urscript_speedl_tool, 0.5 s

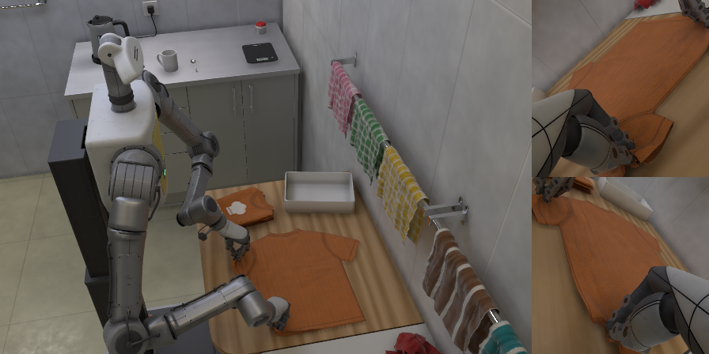R -16 1380 963, 0 100 0, 57 0 82, 0, tips 18 46 134, 25 52 135, 3 50 134, -11 49 131. L -138 1371 1240, -3 100 0, -100 -3 6, 0, tips 17 -44 135, 27 -55 136, 5 -52 136, -11 -51 131. Base. Camera 1400, -2 63 77, 100 3 0

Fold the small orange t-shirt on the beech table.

speedl(in_tool([-0.010, 0.007, -0.031, 0.08, 0.09, 0.00]), a=5) # right
rq_move(254) # right
set_thumb([0.000, 0.000, 0.000]) # right
set_index([0.000, 0.000, 0.000]) # right
set_middle([0.000, 0.000, 0.000]) # right
set_ring([0.000, 0.000, 0.000]) # right
speedl(in_tool([-0.010, -0.042, -0.077, -0.18, 0.01, -0.08]), a=5) # left
rq_move(255) # left
set_thumb([0.000, 0.000, 0.000]) # left
set_index([0.000, 0.000, 0.000]) # left
set_middle([0.000, 0.000, 0.000]) # left
set_ring([0.000, 0.000, 0.000]) # left
set_base([0.000, 0.000, 0.000])
